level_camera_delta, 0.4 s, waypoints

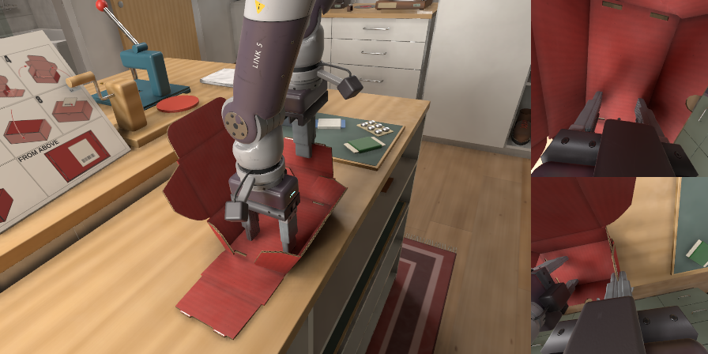R 50 291 549, 4 100 8, 53 -8 85, 2. L -20 391 432, 3 100 6, 85 0 -53, 60. Base. Camera 407, -4 53 84, 100 7 0

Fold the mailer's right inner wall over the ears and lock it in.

R497505497498500501498 L500510499501500500499 B500500500
